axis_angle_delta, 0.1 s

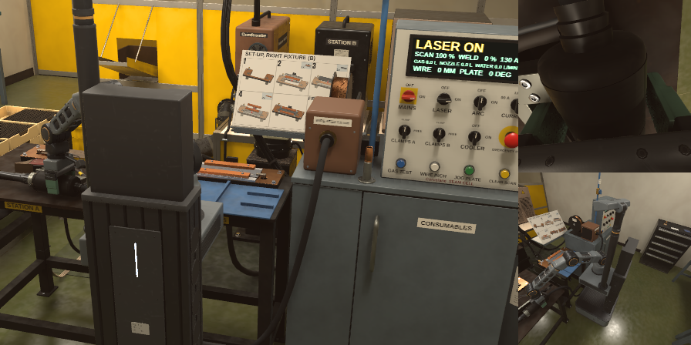R 338 505 32, -4 -3 -100, -99 11 4, 82. Base. Camera -1410 -529 870, 91 18 -37, 21 -98 2

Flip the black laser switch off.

position: 0.0 -0.2 -0.1; rotation: -0.37 0.85 0.37 0.4
base: 0.0 0.0 0.0
